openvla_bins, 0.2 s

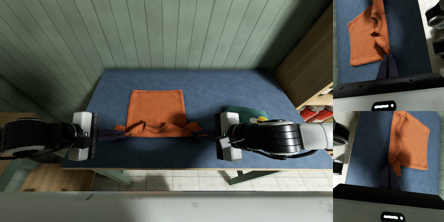R 112 92 490, -44 15 89, 1 -99 17, 3. L -173 90 492, 44 15 89, 0 99 -16, 3. Base. Head 0 54. Camera 481, 0 -58 -81

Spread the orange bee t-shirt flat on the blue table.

128 130 129 128 128 128 2 128 130 128 128 128 128 0 128 128 128 128 128
